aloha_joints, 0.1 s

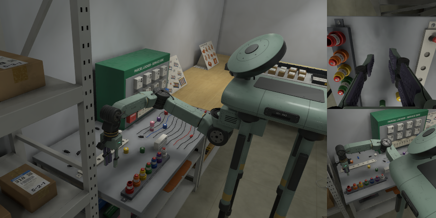R joints 0 106 -85 89 -73 95 0, 605 389 109, -1 0 -100, 100 0 -1, 31. Torso joints 593. Base. Camera -9 1142 857, 40 -81 -43, -88 -48 8
[0.008, 1.854, -1.489, 1.550, -1.279, 1.657, -0.005, 0.25, 0.593, 0.000, 0.000, 0.000]

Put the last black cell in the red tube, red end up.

[-0.042, 1.834, -1.527, 1.371, -1.321, 1.665, -0.141, 0.25, 0.592, 0.000, 0.000, 0.000]
